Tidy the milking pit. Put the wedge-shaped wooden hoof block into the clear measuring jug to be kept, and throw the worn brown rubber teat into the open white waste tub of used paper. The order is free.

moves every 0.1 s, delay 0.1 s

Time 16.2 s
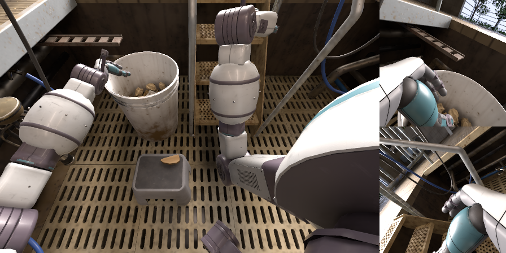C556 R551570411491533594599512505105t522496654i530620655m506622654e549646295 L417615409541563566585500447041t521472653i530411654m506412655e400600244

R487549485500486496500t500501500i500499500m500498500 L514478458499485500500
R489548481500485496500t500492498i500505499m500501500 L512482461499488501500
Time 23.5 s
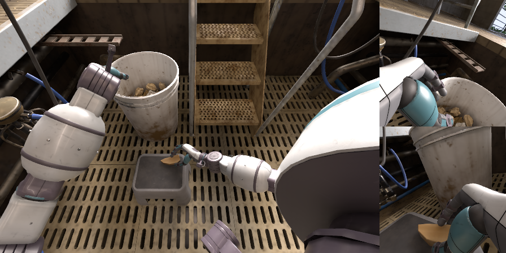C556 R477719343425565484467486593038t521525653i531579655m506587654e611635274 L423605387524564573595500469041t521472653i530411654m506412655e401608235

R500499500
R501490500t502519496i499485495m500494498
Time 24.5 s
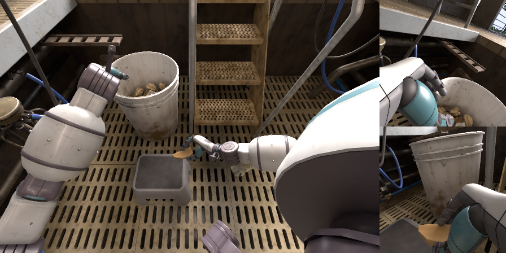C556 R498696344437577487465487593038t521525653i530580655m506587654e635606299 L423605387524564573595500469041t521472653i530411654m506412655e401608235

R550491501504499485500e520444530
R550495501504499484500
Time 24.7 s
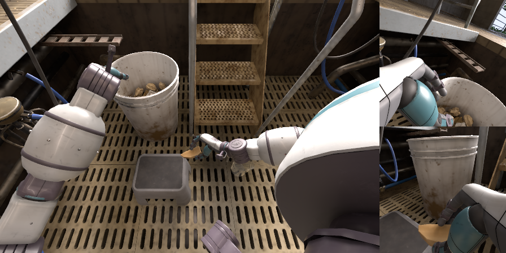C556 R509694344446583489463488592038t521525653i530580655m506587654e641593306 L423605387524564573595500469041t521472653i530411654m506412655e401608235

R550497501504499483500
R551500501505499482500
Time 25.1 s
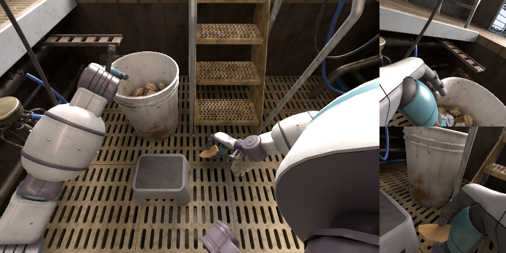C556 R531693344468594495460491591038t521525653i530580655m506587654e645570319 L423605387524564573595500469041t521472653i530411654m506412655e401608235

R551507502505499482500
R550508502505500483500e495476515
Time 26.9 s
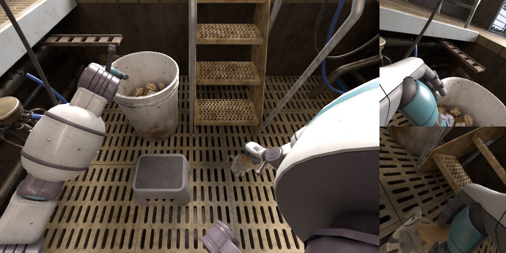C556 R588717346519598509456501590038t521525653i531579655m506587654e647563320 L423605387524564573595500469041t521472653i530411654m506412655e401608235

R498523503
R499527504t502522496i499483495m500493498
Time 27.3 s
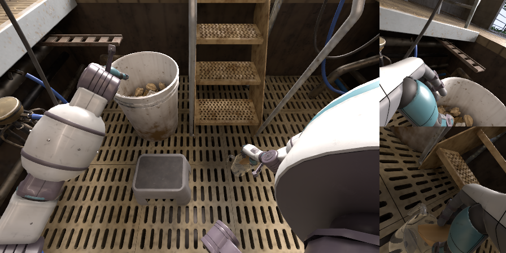C556 R587727348519598509456501590038t521525653i530579655m506587654e647573314 L423605387524564573595500469041t521472653i530411654m506412655e401608235

R498525502
R499520502
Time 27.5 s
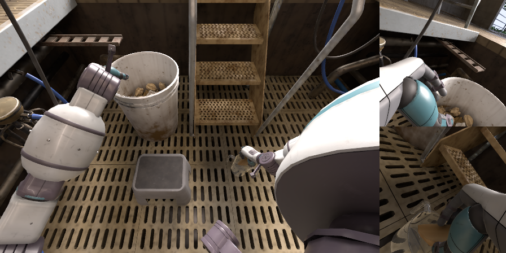C556 R587734348519598509456501590038t521525653i530580655m506587654e646582309 L423605387524564573595500469041t521472653i530411654m506412655e401608235

R500515502
R500512501
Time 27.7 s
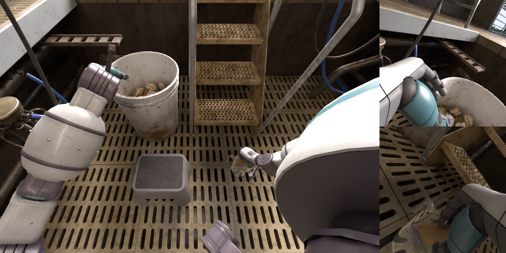C556 R587737349519598509456501590038t521525653i530580655m506587654e646584308 L423605387524564573595500469041t521472653i530411654m506412655e401608235

R500511500
R500510501t502520496i499484495m500493498
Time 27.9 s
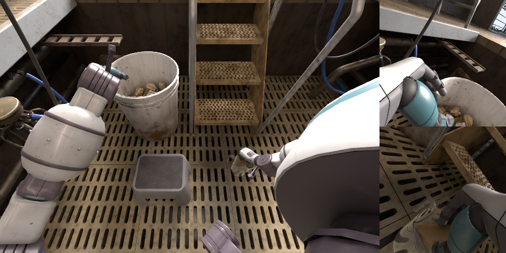C556 R587740349519598509456501590038t521525653i530580655m506587654e645587307 L423605387524564573595500469041t521472653i530411654m506412655e401608235

R499506500t502518497i499485495
R500502500
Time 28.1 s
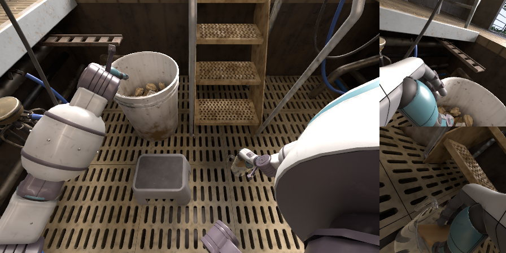C556 R587742349519598509456501590038t521525653i530580655m506587654e644589305 L423605387524564573595500469041t521472653i530411654m506412655e401608235

hold
hold
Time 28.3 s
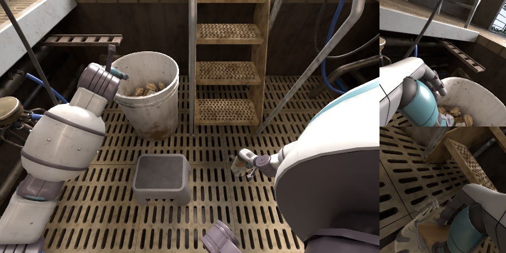C556 R587742349519598509456501590038t521525653i530579655m506587654e644589305 L423605387524564573595500469041t521472653i530411654m506412655e401608235

Rt501514498i500489497m500495499
Rt500505499i500496499m500498499
Rt500499500i500501500m500501500
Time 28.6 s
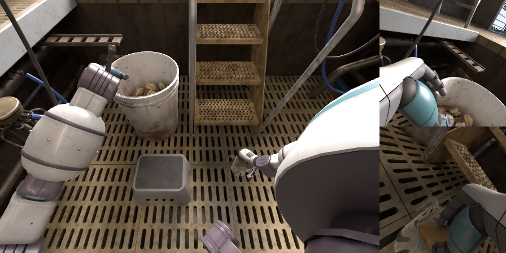C556 R587742349519598509456501590039t521524653i530580655m505587654e644589305 L423605387524564573595500469041t521472653i530411654m506412655e401608235

hold
Rt500499500i500502500m500501500
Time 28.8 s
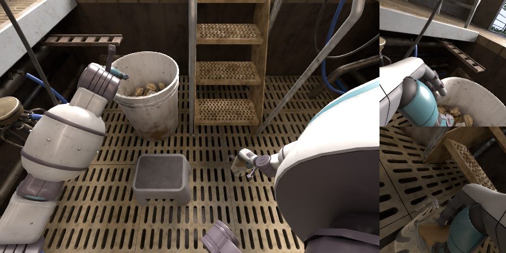C556 R587742349519598509456501590040t521523653i530580655m505588654e644589305 L423605387524564573595500469041t521472653i530411654m506412655e401608235

Rt500499500m500501500
Rt500497500i500504500m500503500
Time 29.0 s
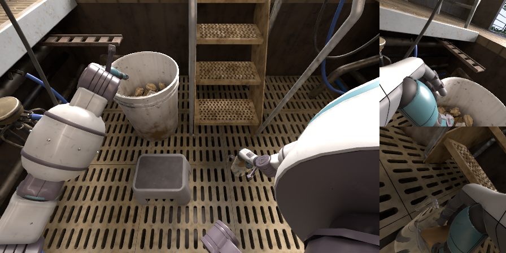C556 R587742349519598509456501590042t521522653i530581655m505589654e644589305 L423605387524564573595500469041t521472653i530411654m506412655e401608235

Rt500497500i500504500m500503500
Rt500499500i500506500m500502500
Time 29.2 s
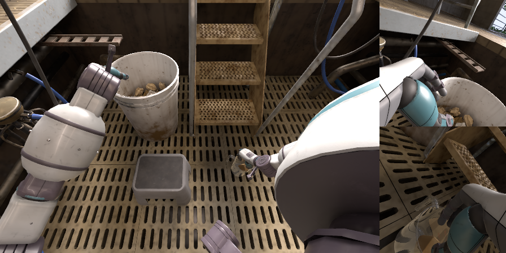C556 R587742349519598509456501590045t521521653i530583655m505590654e644589305 L423605387524564573595500469041t521472653i530411654m506412655e401608235

Rt500502500i500506500
Rt500503500
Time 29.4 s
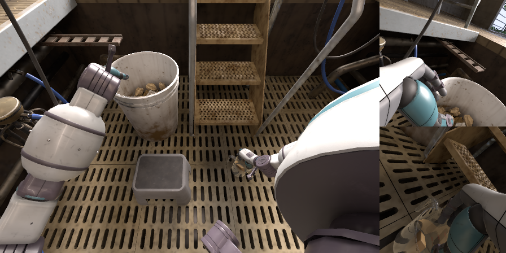C556 R587742349519598509456501590048t521520653i530586655m505591654e644589305 L423605387524564573595500469041t521472653i530411654m506412655e401608235

Rt500503500
hold
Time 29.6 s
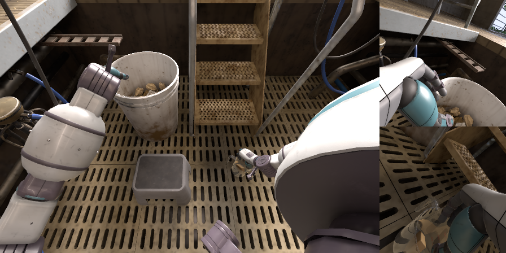C556 R587742349519598509456501590047t521523653i530589655m505591654e644589305 L423605387524564573595500469041t521472653i530411654m506412655e401608235

hold
Rm501500500
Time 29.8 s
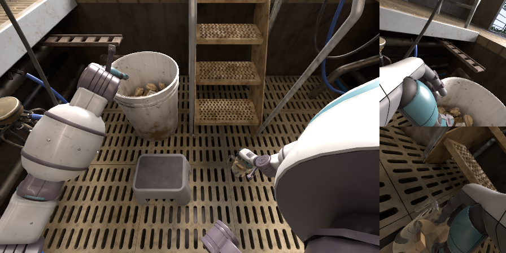C556 R587742349519598509456501590046t521524653i530590655m505591654e644589305 L423605387524564573595500469041t521472653i530411654m506412655e401608235

R500495500t500498500i500505499m501503500
R500486500t500494500i500508499m501508500
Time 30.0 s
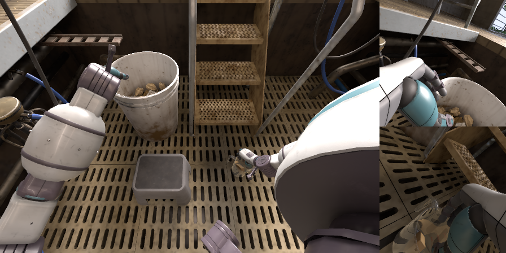C556 R587742349519598509456501590046t521524653i530590655m506591654e644589305 L423605387524564573595500469041t521472653i530411654m506412655e401608235

R500473499501501501500t500491500i500511499m500511500
R499462496501502502500t500489500i500511500m500511500
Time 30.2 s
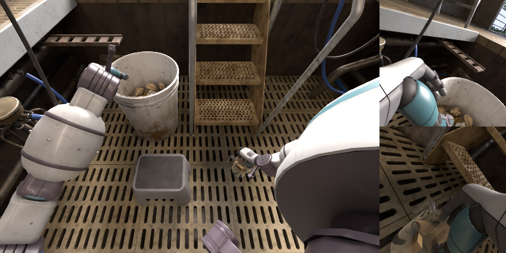C556 R587738349519598509456500590055t521521653i530595654m506596654e645587306 L423605387524564573595500469041t521472653i530411654m506412655e401608235

R499456493502505504500t500489500i500511500m499510500
R498454491503510506500t500489500i500510500m499509500e511465507
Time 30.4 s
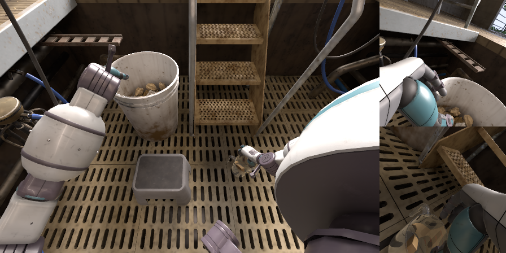C556 R586729348517598510458498591068t521514653i530602654m506603654e647580310 L423605387524564573595500469041t521472653i530411654m506412655e401608235

R497457487504514508500t500493500e511471501
R496461485505515510500e509478498
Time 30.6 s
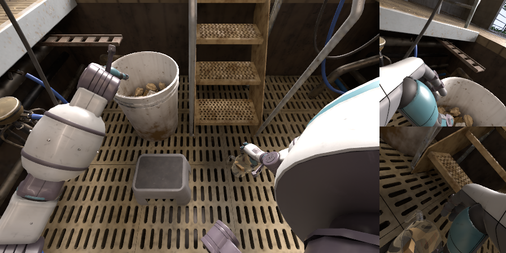C556 R586719346513599511466494594081t521508653i530608654m506609654e649572312 L423605387524564573595500469041t521472653i530411654m506412655e401608235

R495465482505514510500
R494467480505513508500
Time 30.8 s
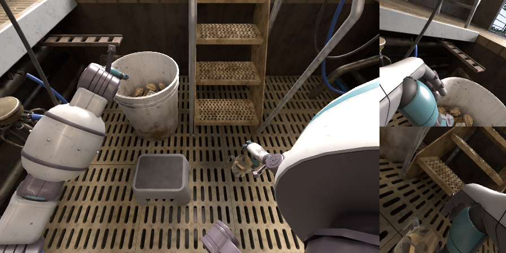C556 R585711343506599513477488597084t521506653i530610654m505610654e651567312 L423605387524564573595500469041t521472653i530411654m506412655e401608235

R495472481504511506500
R495479484503508505500
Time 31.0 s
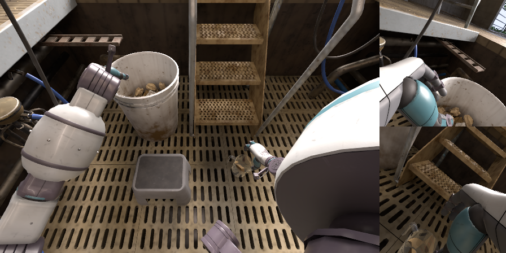C556 R583704338502599516487484598084t521506653i530610654m505610654e653563311 L423605387524564573595500469041t521472653i530411654m506412655e401608235

R497487490
hold
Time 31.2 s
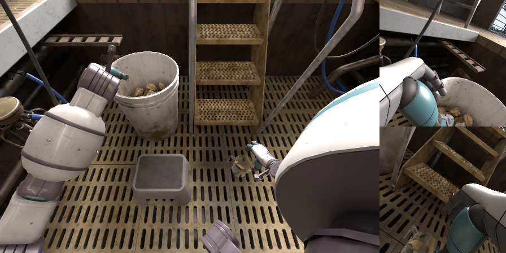C556 R582700335500598518492482598084t521506653i530610654m505610654e654562309 L423605387524564573595500469041t521472653i530411654m506412655e401608235

hold
hold
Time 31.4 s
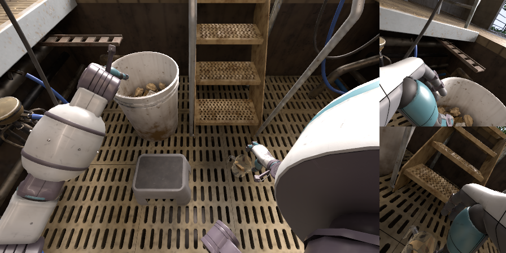C556 R582700335500598518492482598084t521506653i530610654m505610654e654561309 L423605387524564573595500469041t521472653i530411654m506412655e401608235

hold
hold
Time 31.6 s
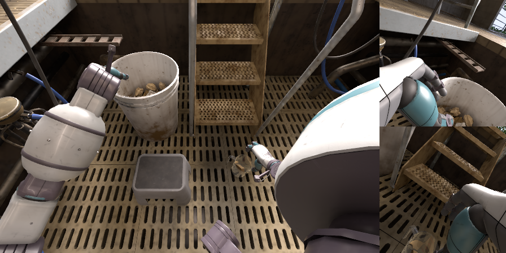C556 R582700335500598518492482598084t521506653i530610654m505610654e654561309 L423605387524564573595500469041t521472653i530411654m506412655e401608235

hold
hold
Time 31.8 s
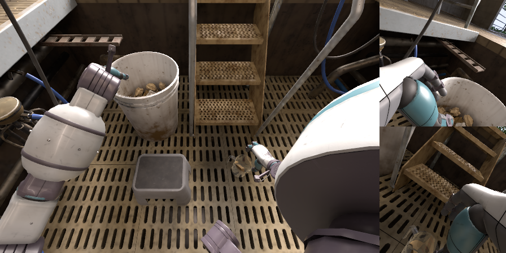C556 R582700335500598518492482598084t521506653i530610654m505610654e654561309 L423605387524564573595500469041t521472653i530411654m506412655e401608235

hold
hold
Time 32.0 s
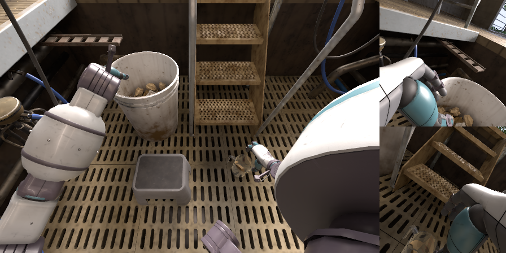C556 R582700335500598518492482598084t521506653i530610654m505610654e654561309 L423605387524564573595500469041t521472653i530411654m506412655e401608235

done
